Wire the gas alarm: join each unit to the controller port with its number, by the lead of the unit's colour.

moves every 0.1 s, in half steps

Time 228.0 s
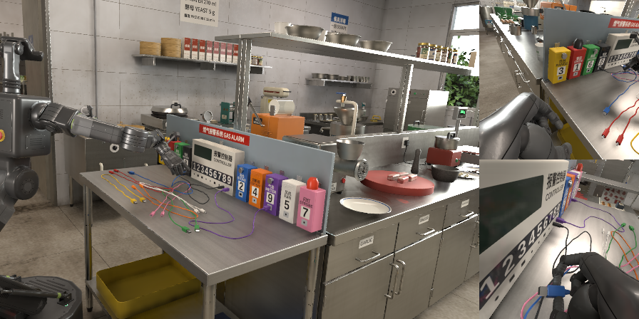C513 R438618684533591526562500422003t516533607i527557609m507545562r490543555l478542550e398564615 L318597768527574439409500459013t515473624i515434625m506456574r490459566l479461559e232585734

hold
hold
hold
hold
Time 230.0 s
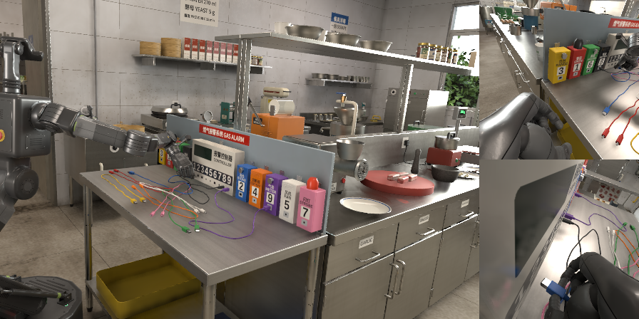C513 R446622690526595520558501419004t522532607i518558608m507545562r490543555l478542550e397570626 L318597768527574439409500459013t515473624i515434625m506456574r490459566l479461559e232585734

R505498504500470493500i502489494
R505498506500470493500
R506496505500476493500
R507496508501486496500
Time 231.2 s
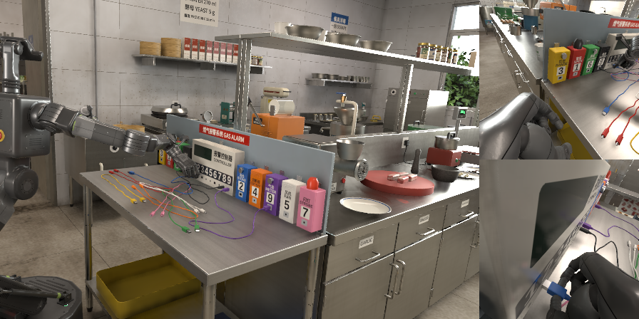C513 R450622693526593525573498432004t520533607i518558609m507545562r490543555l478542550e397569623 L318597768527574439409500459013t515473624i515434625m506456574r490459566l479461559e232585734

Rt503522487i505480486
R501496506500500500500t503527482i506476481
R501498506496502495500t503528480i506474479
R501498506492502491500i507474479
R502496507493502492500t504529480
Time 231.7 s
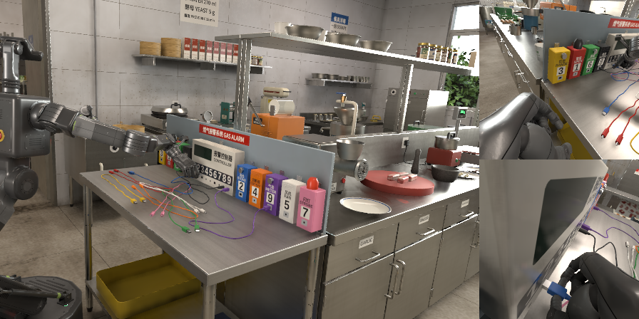C513 R450623693529593522573494432004t520533607i518558609m507545562r490543555l478542550e397569624 L318597768527574439409500459013t515473624i515434625m506456574r490459566l479461559e232585734

R502496507
R504496511500504497500
R506496512501508498500
R509496515500510500500
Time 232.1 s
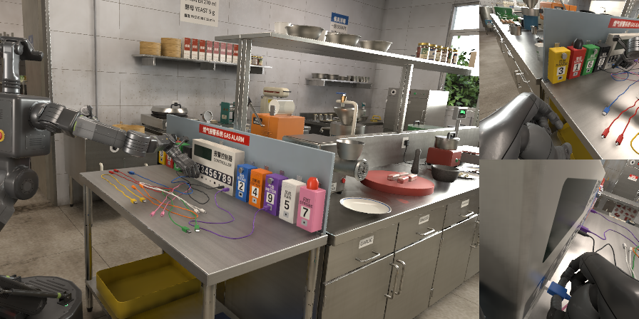C513 R451623694531593520571491430003t519533607i518559609m507545562r490543555l478542550e397570627 L318597768527574439409500459013t515473624i515434625m506456574r490459566l479461559e232585734

R511496516500510500500
R512496517500510500500
R512496517501510498500
R514496518503510500500
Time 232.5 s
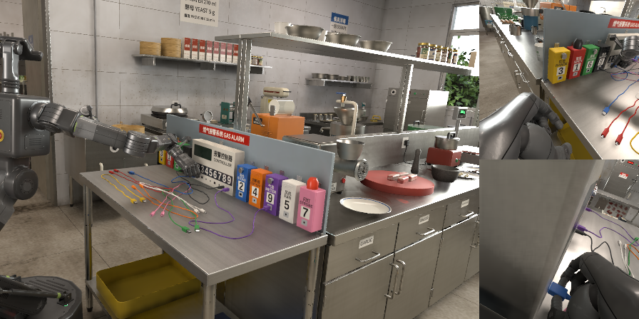C513 R452623695532593517566491426003t519533607i518559609m507545562r490543555l478542550e396572631 L318597768527574439409500459013t515473624i515434625m506456574r490459566l479461559e232585734

R517496521503508500500t504528479
hold
R512496514501500498500
R505496504501488498500e507488485
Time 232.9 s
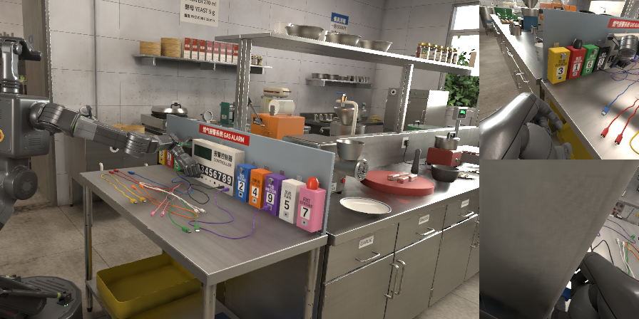C513 R453623696533593516563491423003t514535606i518560609m507545562r490543555l478542550e396573634 L318597768527574439409500459013t515473624i515434625m506456574r490459566l479461559e232585734

R498496496501478498500
R496496495
R497496498502490501500
hold
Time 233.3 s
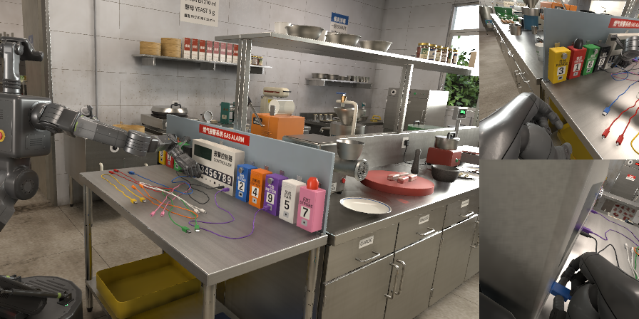C513 R453623696532593520570491429003t516535606i518560609m507545562r490543555l478542550e397570629 L318597768527574439409500459013t515473624i515434625m506456574r490459566l479461559e232585734

hold
hold
Rt502515492i503484491
Rt499500500i500499500
Rt500499500i500501500
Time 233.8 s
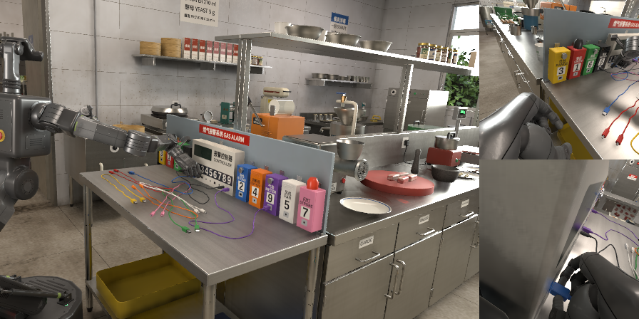C513 R452623696531593520571491430004t517534607i519560609m507545562r490543555l478542550e397570629 L318597768527574439409500459013t515473624i515434625m506456574r490459566l479461559e232585734

R499498502500500500500t500499500i499502500
Rt500498499
R497496498t500497500i499502499
R492478494t500493500i499506498m500499504r500498504l500498503
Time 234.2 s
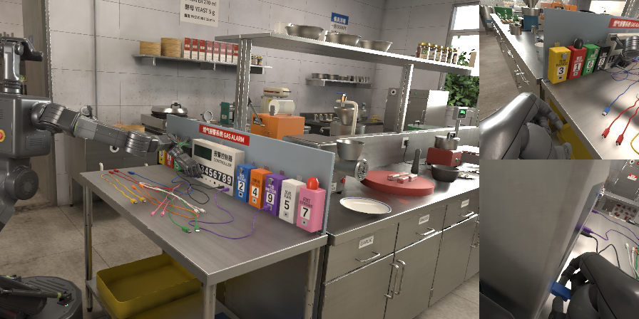C513 R453623696531593520571491430008t517531606i518563609m507545562r490543555l478542550e397570629 L318598768527574439409500459013t515473624i515434625m506456574r490459566l479461559e232585734

R484458488t500496500m500498507l500499503
R467436477t501499500i500502499m500498507r500498507l501498506
R449428468500496500500m499500506r500500504l501499503
R431436482502478501500m499500505r500500504l500500502
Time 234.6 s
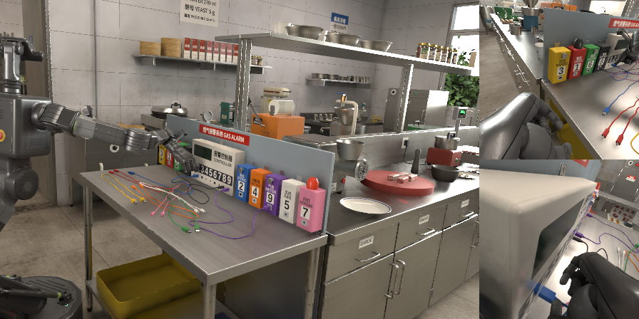C513 R447613692531593521571491430012t517528607i517567608m506543571r490541562l479540556e398566623 L318597768527574439409500459013t515473624i515434625m506456574r490459566l479461559e232585734

R418454508503458502500l500500502
R418476538505442506500r500500502
R425490555505438506500r500500502l500500502
R431500563506436505500
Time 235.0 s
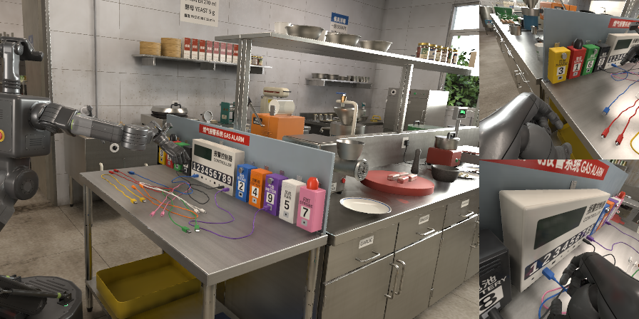C513 R433607698521593531590495456012t517528607i517567608m506543574r490541565l478540558e398562615 L318597768527574439409500459013t515473624i515434625m506456574r490459566l479461559e232585734

R432502566506434505500r500499501l500500501
R433500564506434505500
R432498566506434505500l501499501e500490493
R432500566508434503500
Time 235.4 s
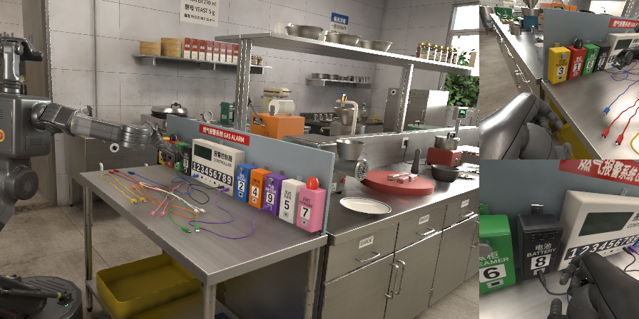C513 R419608711502592540600499498012t517528607i517567608m506543574r490540566l478539559e398561613 L318597768527574439409500459013t515473624i515434625m506456574r490459566l479461559e232585734

R433500567509434505500
R432502569508432506500
R434502570506434505500
R435502568506434505500
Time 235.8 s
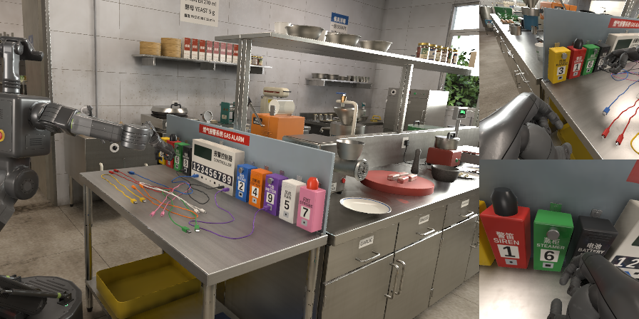C513 R406609724481590540591501540012t517528607i517567608m506543574r490540566l479539560e398562615 L318597768527574439409500459013t515473624i515434625m506456574r490459566l479461559e232585734

R433500567506434505500
R433500567506436505500
R436500567508438503500
R447500555508450503500
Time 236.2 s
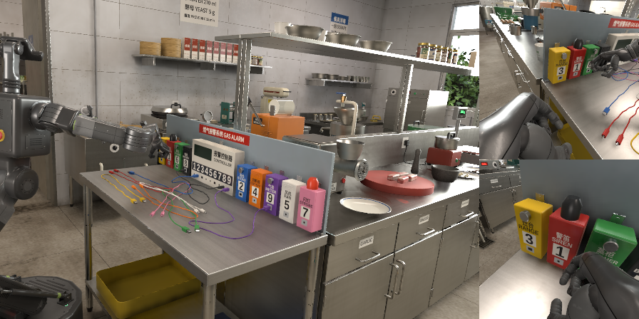C513 R395609735465588533571501571012t517528607i517567608m506543574r490540566l479539560e398566624 L318597768527574439409500459013t515473624i515434625m506456574r490459566l479461559e232585734

R461498541506462502500
R477496520502480501500
R490496507500492500500
R496498499500498500500
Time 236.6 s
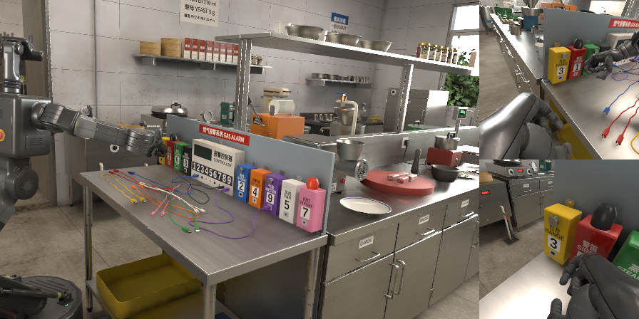C513 R388609742457586526553500585012t517528607i517567608m506543574r490540566l479539560e397568629 L318597768527574439409500459013t515473624i515434625m506456574r490459566l479461559e232585734

hold
hold
hold
B497503498
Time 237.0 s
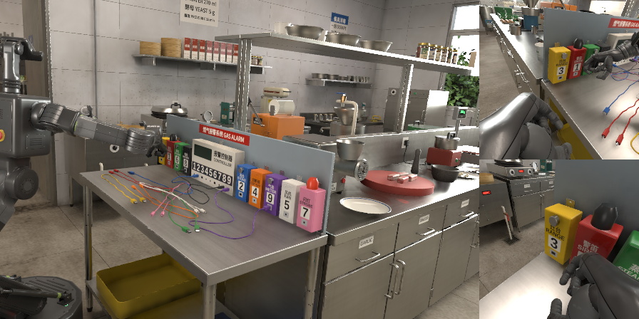C513 R388610742457586526553500585012t517528607i517567608m506543574r490540566l479539560e397568629 L318598768527574439409500459013t515473624i515434625m506456574r490459566l479461559e232585734

B488512492
B477524483
B468533477
B464537474
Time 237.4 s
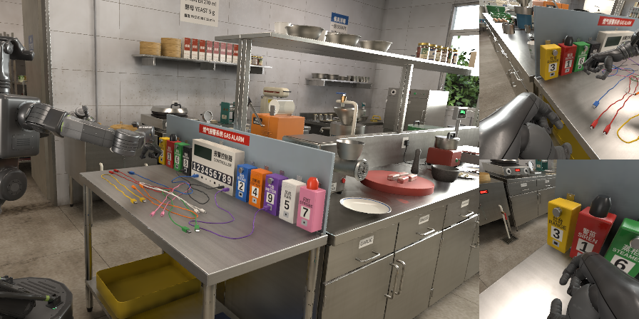C513 R380609730458586528557500582012t517528607i517567608m506543574r490540566l479539560e387568619 L312597759524574438407500464013t515473624i515434625m506456574r490459566l479461559e225586731

B467534477
B475526482
B487513491
R509506505
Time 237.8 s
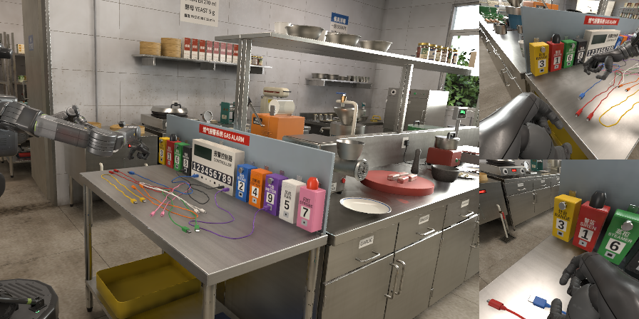C513 R371609719460587530560500580012t517528607i517567608m506543574r490540566l479539560e371568607 L304597752522574437405500468013t515473624i515434625m506456574r490459566l479461559e216585727

hold
hold
hold
hold
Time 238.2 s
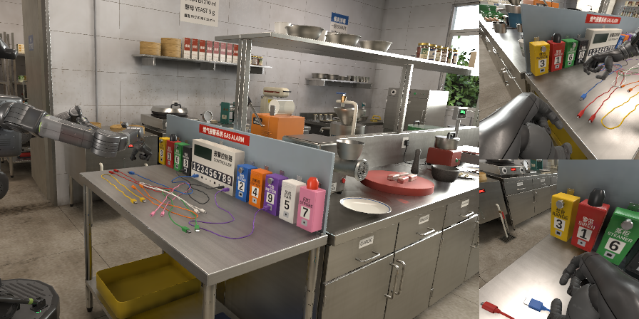C513 R373610720459586530560500580012t517528607i517567608m506543574r490540566l479539560e372568607 L306597753521574437405500468013t515473624i515434625m506456574r490459566l479461559e217585727

hold
hold
hold
hold
